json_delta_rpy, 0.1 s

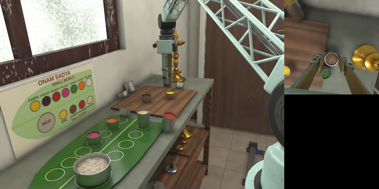R 638 -814 59, 0 0 -100, 0 -100 0, 51. Base. Camera 147 457 456, 44 -83 -34, -89 -45 -5

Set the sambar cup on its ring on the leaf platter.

{"arm": {"position": {"x": 0.0, "y": 0.0, "z": 10.2}, "grip": 0.23}}
